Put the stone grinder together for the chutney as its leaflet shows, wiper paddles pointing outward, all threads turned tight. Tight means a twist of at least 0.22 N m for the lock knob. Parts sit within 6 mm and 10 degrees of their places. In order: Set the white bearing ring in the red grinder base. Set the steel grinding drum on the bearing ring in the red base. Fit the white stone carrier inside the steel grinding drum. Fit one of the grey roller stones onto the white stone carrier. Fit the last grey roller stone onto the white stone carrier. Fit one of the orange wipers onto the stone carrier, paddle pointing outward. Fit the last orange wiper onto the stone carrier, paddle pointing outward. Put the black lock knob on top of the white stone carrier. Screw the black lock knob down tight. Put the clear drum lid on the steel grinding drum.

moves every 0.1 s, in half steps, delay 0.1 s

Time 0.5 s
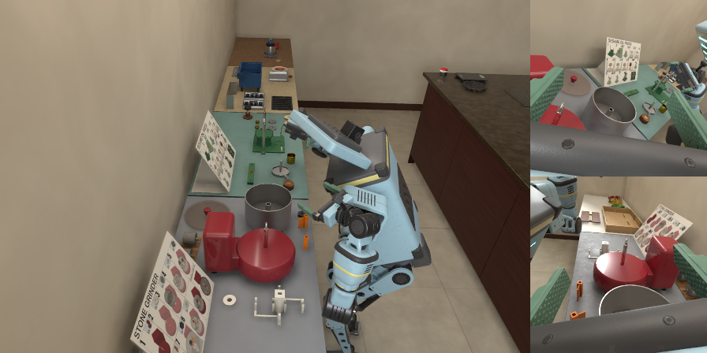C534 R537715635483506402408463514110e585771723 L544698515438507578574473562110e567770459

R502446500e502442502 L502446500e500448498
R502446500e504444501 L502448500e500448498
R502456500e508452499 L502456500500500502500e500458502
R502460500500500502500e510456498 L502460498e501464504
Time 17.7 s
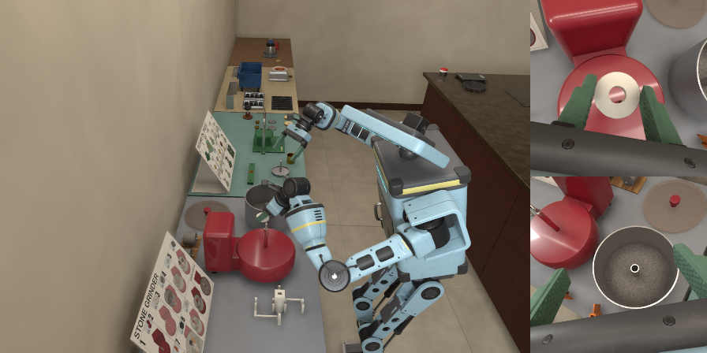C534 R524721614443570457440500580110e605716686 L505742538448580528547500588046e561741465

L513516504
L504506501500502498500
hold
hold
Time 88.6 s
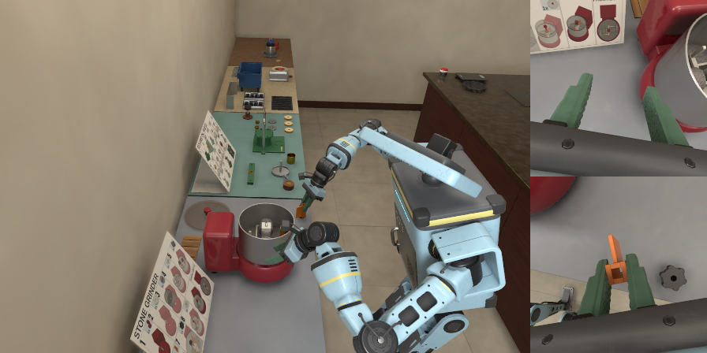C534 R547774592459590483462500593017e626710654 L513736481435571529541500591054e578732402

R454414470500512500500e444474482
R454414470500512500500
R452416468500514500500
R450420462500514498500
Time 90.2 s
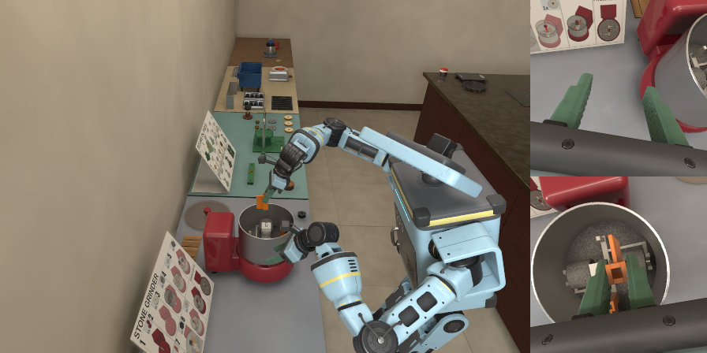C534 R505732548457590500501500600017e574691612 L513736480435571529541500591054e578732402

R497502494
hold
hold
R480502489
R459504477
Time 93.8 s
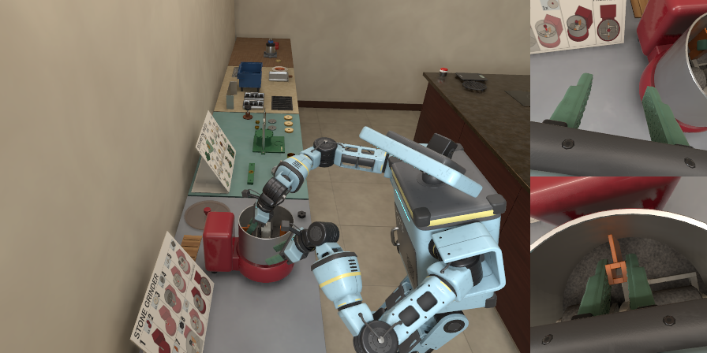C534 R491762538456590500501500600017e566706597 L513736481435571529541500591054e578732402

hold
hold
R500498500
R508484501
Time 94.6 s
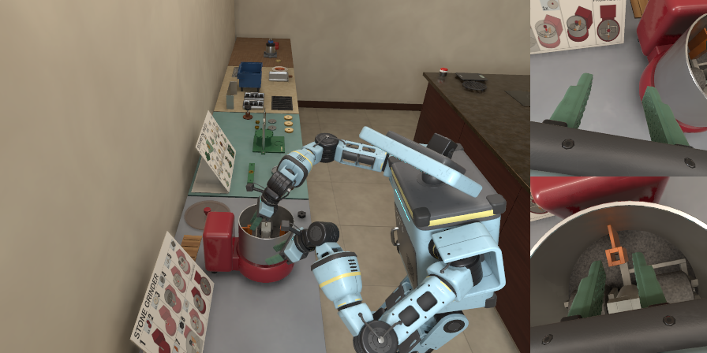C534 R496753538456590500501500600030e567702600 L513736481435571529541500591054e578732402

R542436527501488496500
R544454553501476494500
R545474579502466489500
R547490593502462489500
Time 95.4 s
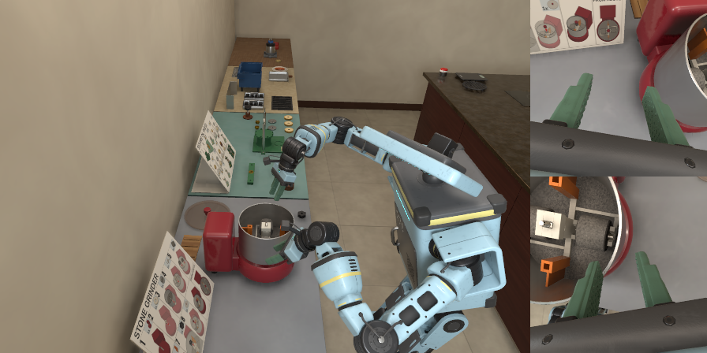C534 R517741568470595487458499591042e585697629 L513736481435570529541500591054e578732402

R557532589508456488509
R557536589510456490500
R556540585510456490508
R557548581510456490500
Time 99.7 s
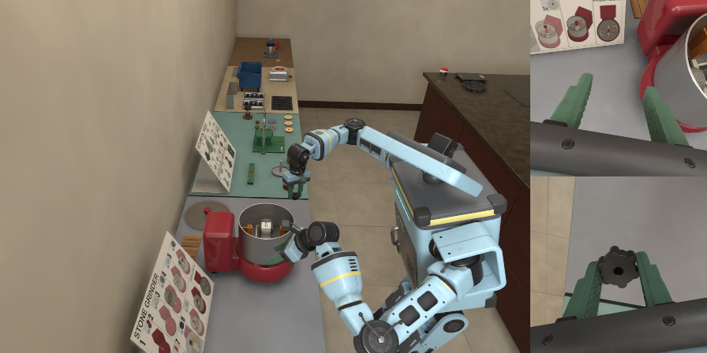C534 R539764601500600500413500450036e603706645 L513736481435571529541500591054e578732402

R459420444500444500500
R459426440500444500500
R458432438500444502500e448464450
R460444436500444502500
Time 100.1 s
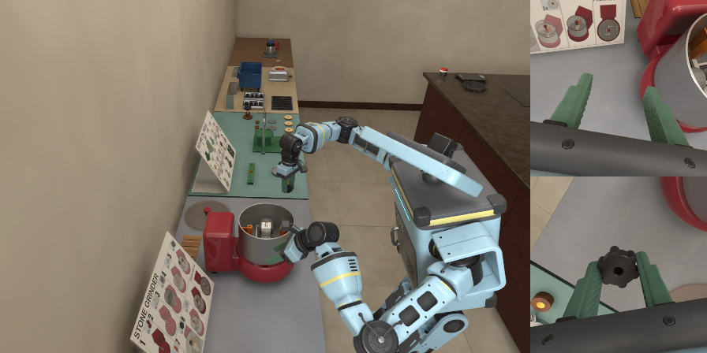C534 R529746588501600500443500418036e591699635 L513736481435571529541500591054e578732402

R462458434500444500500
R459478422500442500500
R458498414500444502500
R462514413498448502500
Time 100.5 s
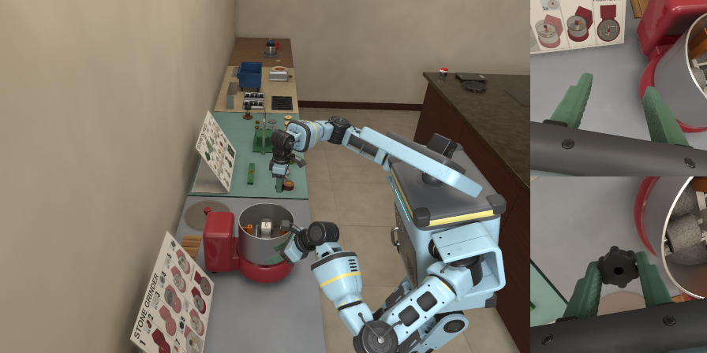C534 R521737573501600500483500401036e579694622 L513736481435571529541500591054e578732402

R467522421498452502500
R475522440500462502500
R483514460500476500500
R492506481500488500500
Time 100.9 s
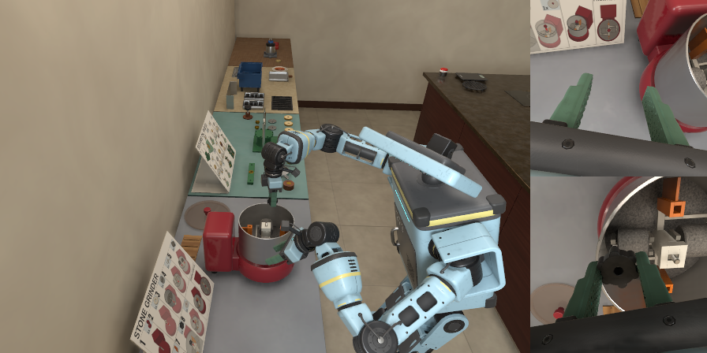C534 R513741556500600500519500402036e570696608 L513736480435571529541500591054e578732402

R499504494
hold
hold
R494502481
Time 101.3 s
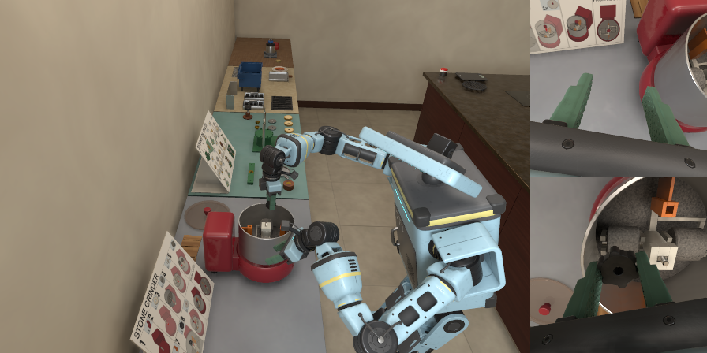C534 R512742553500600500524500403036e569696605 L513736481435571529541500591054e578732402

R489502461
R486504446
R485508440
R487514452
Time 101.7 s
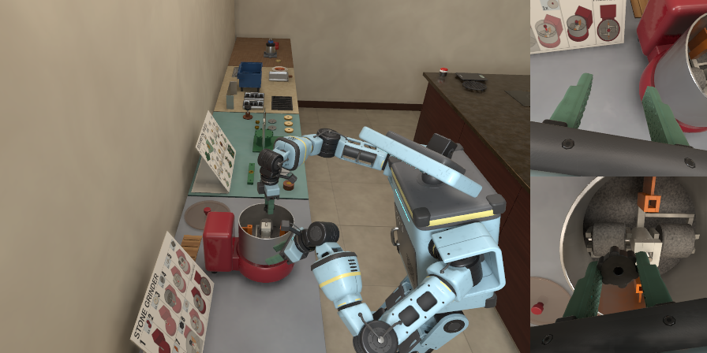C534 R511742547501600500524500403036e567696598 L513736481435571529541500591054e578732402

R490520469
R496522487
R499522496
R500522500498500500500
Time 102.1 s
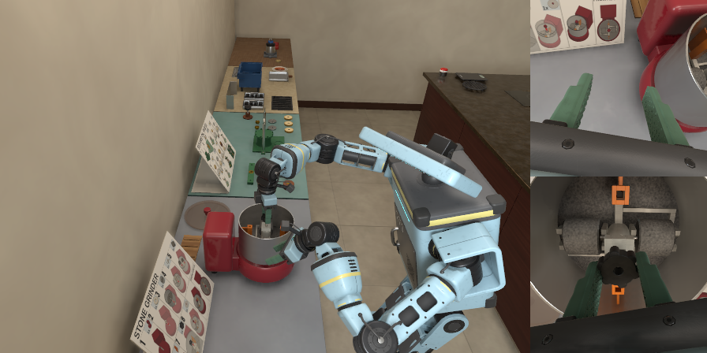C534 R508746538500600500524500403036e564698591 L513736481435571529541500591054e578732402

R500520502
R500512502
hold
hold
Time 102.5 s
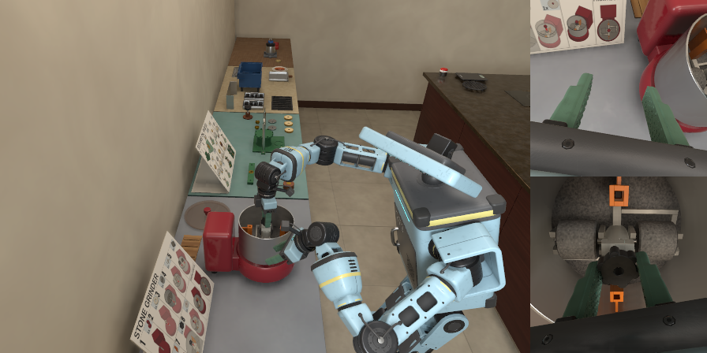C534 R508750538500600499524499403036e564700592 L513736480435571529541500591054e578732402

R501502504502546498500e502492498
R501504504502592498500
R501504504502606498500
R502504502501608496500
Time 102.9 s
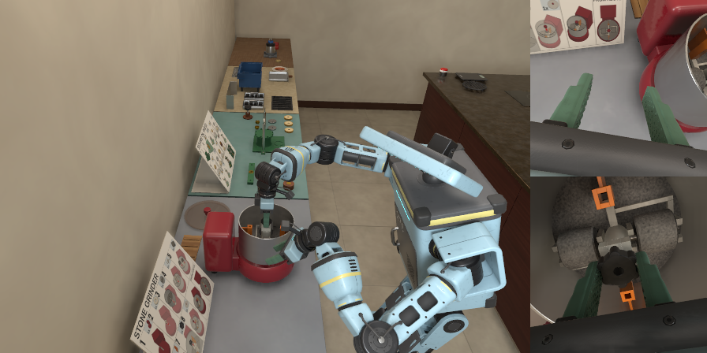C534 R508750538499600499491499400036e565699592 L513736480435570529541500591054e578732402

R502504502499610496500
R502504502499610496500
R500504502499608496500
R500504502499608496500
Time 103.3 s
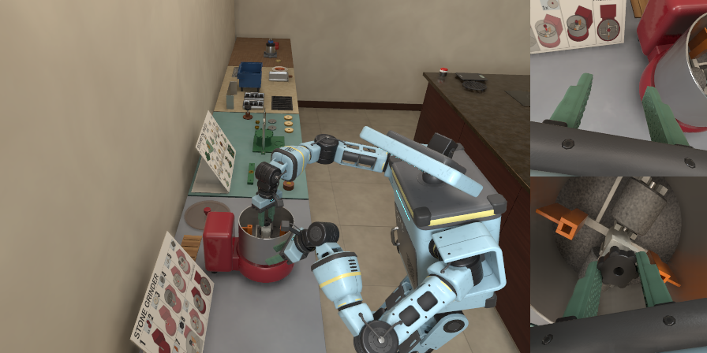C534 R508750538499600500420499439036e565699592 L513736481435571529541500591054e578732402

R500504502499610496500
R500504502499610496500e500492500
R500504502499608496500
R500504502499610496500
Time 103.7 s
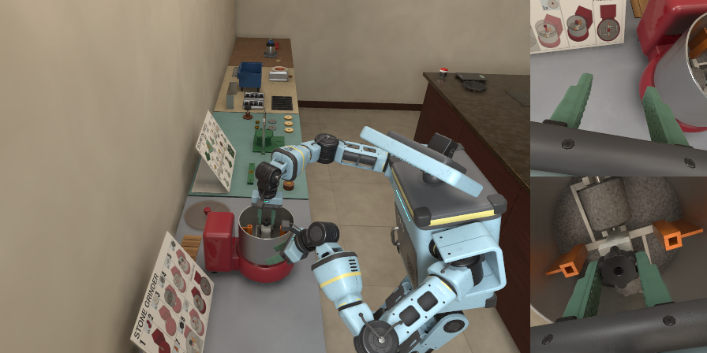C534 R508750538499600500402499517036e565698592 L513736481435571529541500591054e578732402

R500504500499610496500
R500502500499608496500
R498502502499608494500
R498502502499610494500
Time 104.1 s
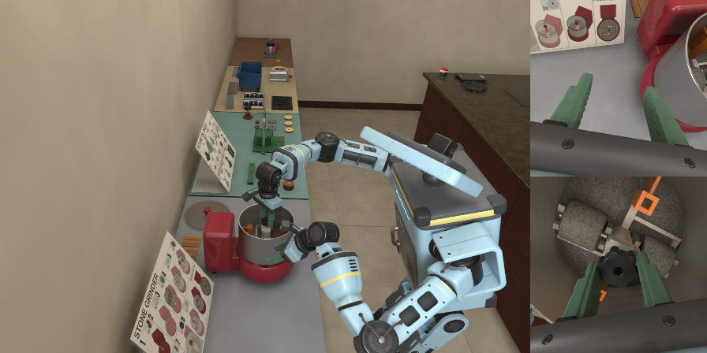C534 R508750538499600500446499584036e565697592 L513736481435571529541500591054e578732402

R498502502497610496500
R498502502497610496500
R498504502497608496500e502490500
R498504502497608496500
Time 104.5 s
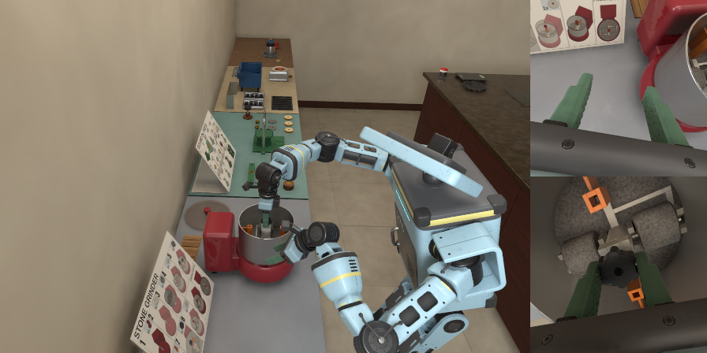C534 R509750538500600500526500597036e565696591 L513736480435571529541500591054e578732402

R498504502500610498500
R498504502500608498500
R499504504499608496500
R499504504499610496500
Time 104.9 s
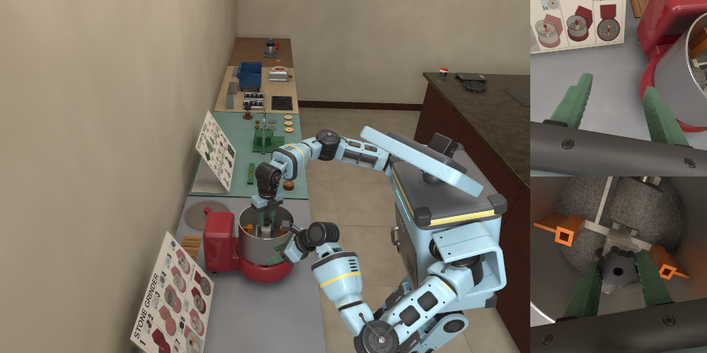C534 R508750538499600500588500547036e565694591 L513736481435571529541500591054e578732402

R501504504499610496500
R501504504499600496500
R501504504499562496500
hold
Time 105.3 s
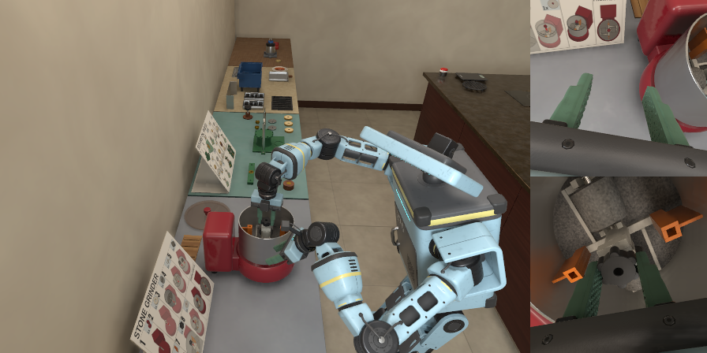C534 R508750538499600500595501469036e565693591 L513736480435571529541500591054e578732402

R501502504500504498500
hold
hold
R500500500500500500500
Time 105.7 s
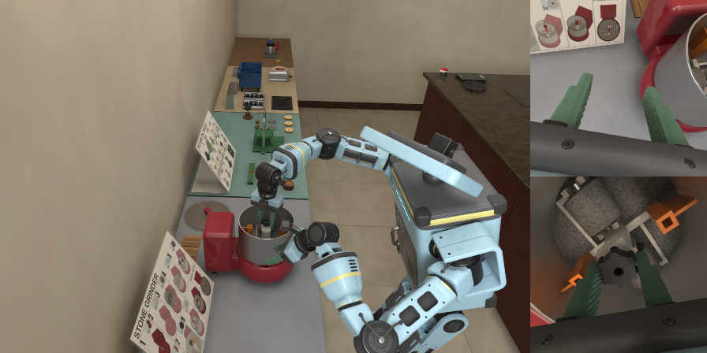C534 R508750538499600500591501460036e565693591 L513736480435571529541500591054e578732402

hold
hold
hold
R500500502500500500511
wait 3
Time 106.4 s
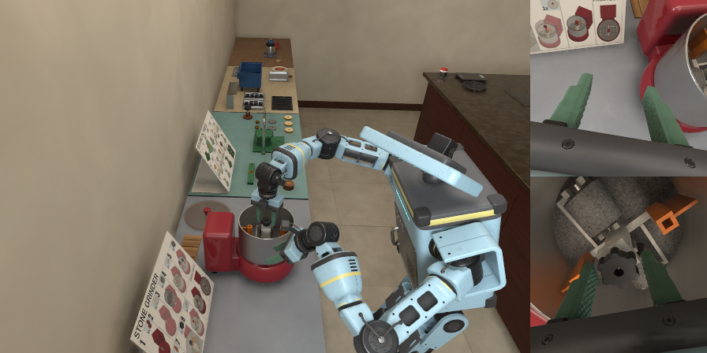C534 R508750538499600500591501460047e565693591 L513736481435571529541500591054e578732402

R500500498500496500500
R500502500500464498500
R500504502502422498500
R500502502500402502500
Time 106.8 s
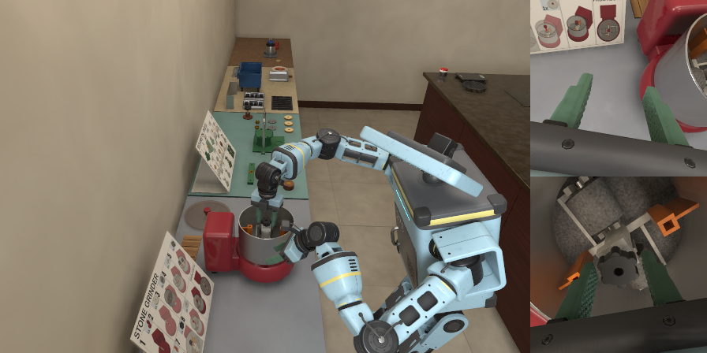C534 R508750538500600499596500471047e565693591 L513736481435571529541500591054e578732402

R500500500498396502500
R500500502500394502500
R500502500500396502500
R500500500500396502500
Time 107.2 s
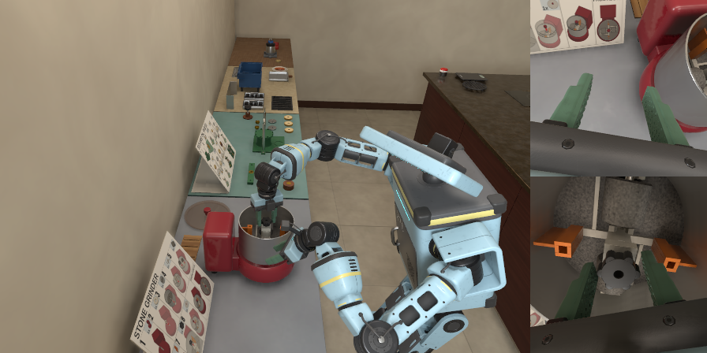C534 R508751538500600500588500547047e565695591 L513736481435571529541500591054e578732402

R500500500500396502500
R500500500498396502500
R500502500498394502500
R500502500500394502500
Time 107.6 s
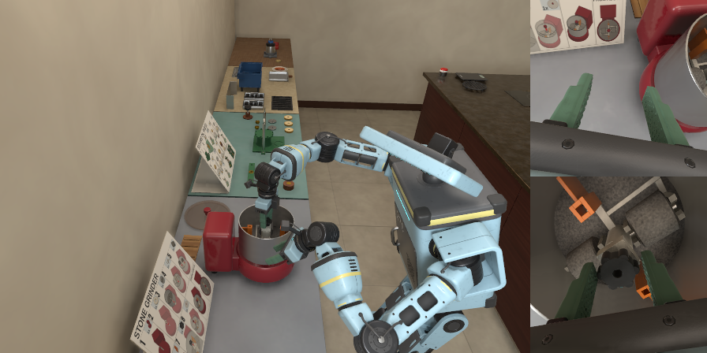C534 R508750538500600500528500596047e565697591 L513736481435571529541500591054e578732402

R500500500500396502500
R500500500500396502500
R500500500500396502500e502498502
R500500500498396502500
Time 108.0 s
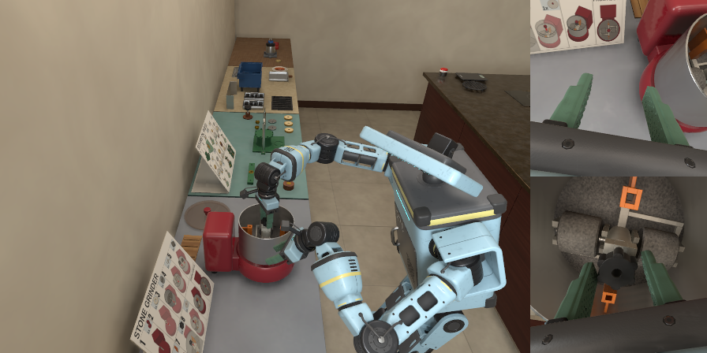C534 R508751538501600500459500591047e565698591 L513736481435571529541500591054e578732402

R500500500498396502500
R500502500500396502500
R500500500500394502500
R500500500500394502500
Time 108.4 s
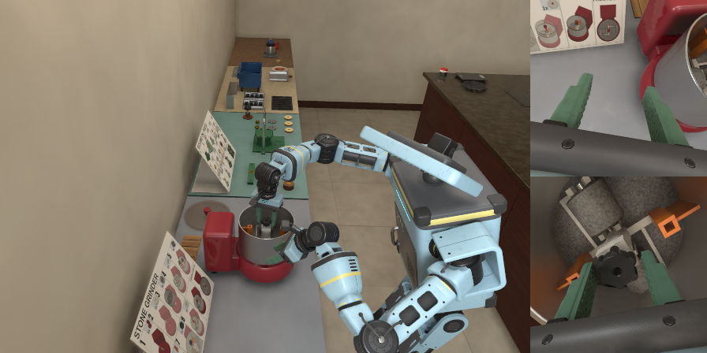C534 R508751538500600500403500524047e565698592 L513736481435571529541500591054e578732402

R500500500500396502500
R500500500500396502500
R500500500498394502500
R500500500500396502500
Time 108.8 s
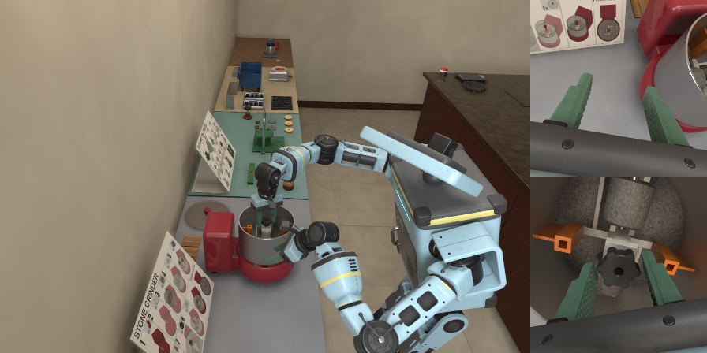C534 R508751538500600500415500447047e565699592 L513736481435571529541500591054e578732402

R500500500500396502500
R500500500500396500500
R500500500500398502500
R500500498500430502500
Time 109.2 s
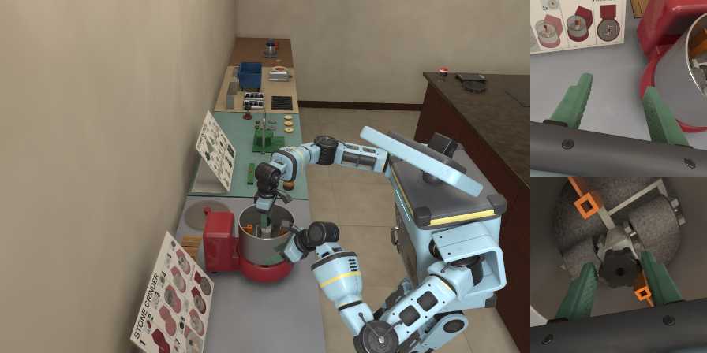C534 R508751538500600500470500405047e564700592 L513736481435571529541500591054e578732402

R500500500500474500500
hold
R500500500500500500472
hold
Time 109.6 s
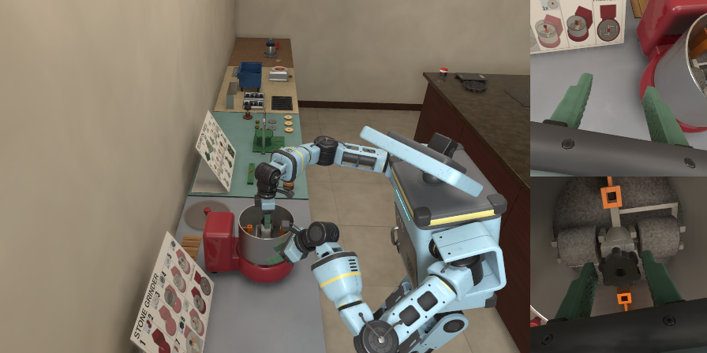C534 R508751538500600500511500401047e564701592 L513736481435571529541500591054e578732402

hold
hold
R500500502500504500500
R500500502500538500500e500492502
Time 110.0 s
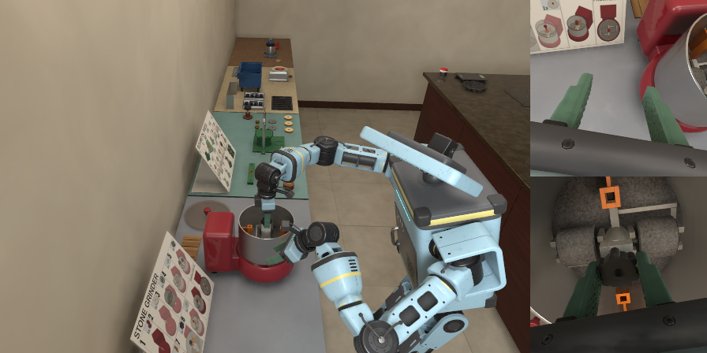C534 R508751538500600500511500401037e564701592 L513736480435571529541500591054e578732402

R500500502500578498500
R501500504500600498500
R501500504499606496500
R500500502499606496500
